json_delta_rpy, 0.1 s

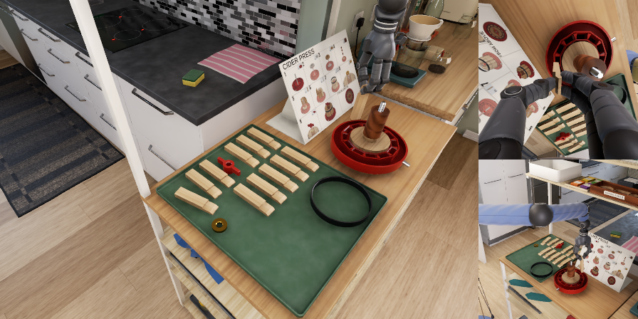R 817 -512 223, -1 1 -100, -94 33 1, 5, tips 0 -15 176, 15 12 178, -15 13 177. Base. Camera 296 295 736, 61 -38 -69, -53 -85 -1

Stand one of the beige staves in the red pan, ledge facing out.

{"arm": {"position": {"x": -1.3, "y": -1.3, "z": -5.7}, "rotation": {"roll": -0.2, "pitch": 0.0, "yaw": 0.5}, "grip": 0.00}, "base": {"forward": 0.0, "left": 0.0, "turn_left": 0.1}}
